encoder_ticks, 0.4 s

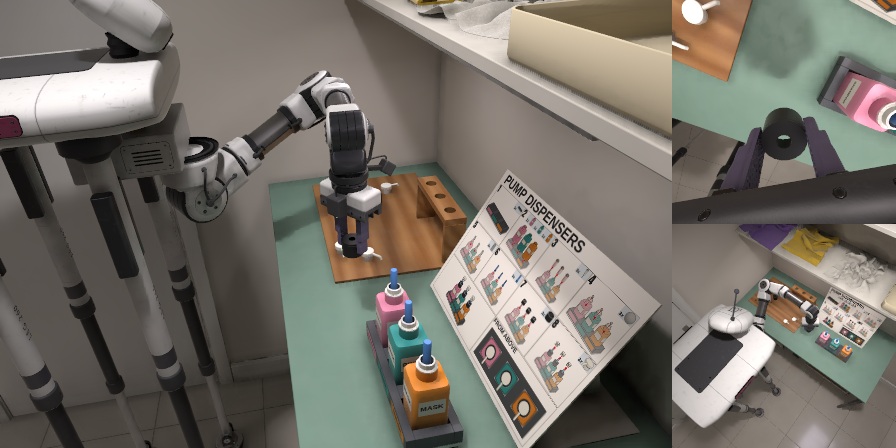R joints -30 112 71 121 62 94 -131, 539 -222 178, 0 0 -100, 58 -81 0, 40. Torso joints 586. Base. Camera 406 -1012 703, 11 85 -52, 98 -17 -6
1705,3319,2856,3424,2748,3119,555,40,586,0,0,2048

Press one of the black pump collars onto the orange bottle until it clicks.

1919,3341,2887,3255,2759,3162,501,29,586,0,0,2048
